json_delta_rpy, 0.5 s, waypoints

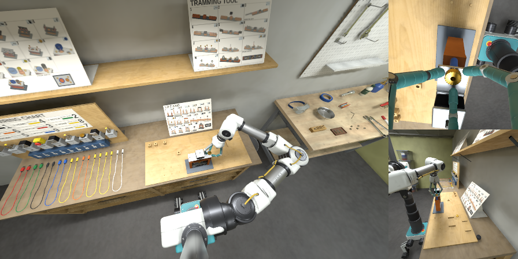R 372 -201 229, 0 25 -97, -92 38 9, 33, tips 0 -22 199, 22 12 200, -19 11 199. Base. Camera 50 -25 1079, 53 -11 -84, -21 -98 0

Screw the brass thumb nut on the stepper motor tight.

{"arm": {"position": {"x": -0.5, "y": 0.1, "z": -5.4}, "rotation": {"roll": -7.6, "pitch": -12.5, "yaw": 62.0}, "grip": 0.20, "thumb": {"thumb_x": 0.0, "thumb_y": -1.6, "thumb_z": 0.4}, "index": {"index_x": -0.6, "index_y": -0.1, "index_z": -0.3}, "middle": {"middle_x": -1.0, "middle_y": 1.0, "middle_z": 0.0}}, "base": {"forward": 0.0, "left": -0.2, "turn_left": 0.0}}
